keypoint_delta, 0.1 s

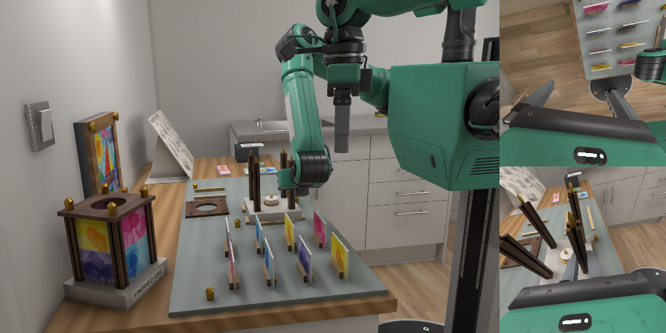R 110 310 981, -11 47 88, 99 0 12, 17. L 151 111 609, 0 100 0, 22 0 98, 110. Base. Camera 1225, -1 25 97, 100 3 0

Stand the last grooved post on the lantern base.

R499501500487499499515499502 L500500500 B500500500
